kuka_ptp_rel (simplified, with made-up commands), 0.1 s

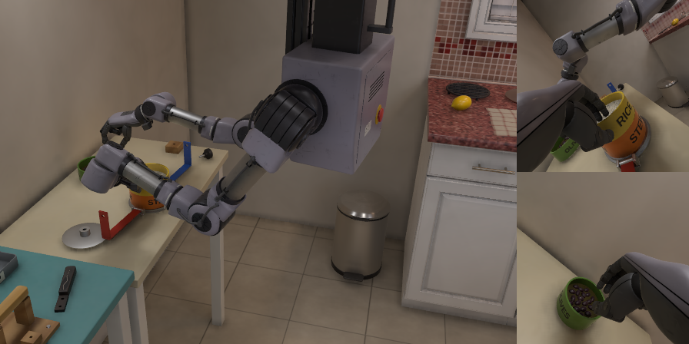R joints 43 -12 58 5 -45 -16, 762 -102 126, 34 11 -93, 89 29 36, 22, tips 15 28 124, 22 65 125, 5 66 125, -11 40 66, -27 38 60. L joints 29 -5 82 60 -89 -65, 566 27 99, 6 -49 -87, -18 85 -49, 24, tips 15 -27 124, 22 -67 125, 5 -66 125, -11 -40 63, -27 -39 56. Torso joints 555. Base. Camera -355 1205 932, 37 -80 -48, -90 -43 2

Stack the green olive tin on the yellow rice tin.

R: PTP_REL {A1 -0.10, A2 0.17, A3 -1.16, A4 0.36, A5 1.25, A6 -0.32}
R: GRIP(22.3)
L: PTP_REL {A1 0.15, A2 -0.08, A3 1.14, A4 -0.08, A5 -0.63, A6 1.12}
L: GRIP(23.4)
L: SET_index({index_x 0.1, index_y -0.9, index_z 0.1})
